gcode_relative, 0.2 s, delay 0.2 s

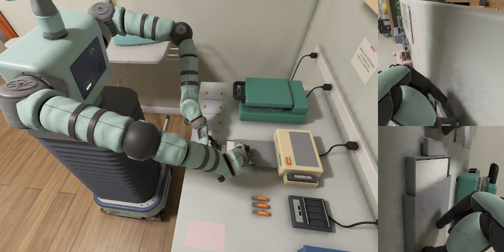R 677 -95 24, 69 16 -71, -22 97 0, 18, tips 12 18 104, 12 60 105, 6 37 63. L 544 -66 14, 70 1 -71, -1 100 0, 13, tips 13 -21 104, 13 -58 106, 5 -37 63. Camera 552 -537 719, -15 63 -76, 99 15 -7

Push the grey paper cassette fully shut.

T1 G91 G1 X0.0 Y0.1 Z0.0 A0.0 B0.0 C0.0 S18.6
T1 M100 (thumb) 0.9 0.2 -0.1
T2 G91 G1 X13.7 Y0.2 Z0.1 A0.0 B0.0 C0.0 S13.1
